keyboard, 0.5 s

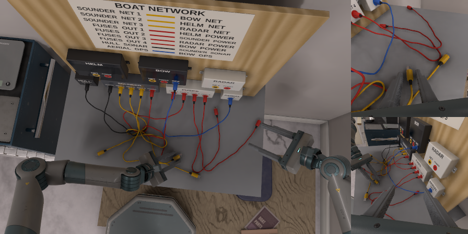R 295 1008 148, -68 58 45, 55 0 83, 75. L 2 1251 88, 62 71 34, 48 0 -88, 33. Base. Camera 1271, 0 98 21, 100 0 0

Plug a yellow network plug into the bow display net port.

L> r5 x33
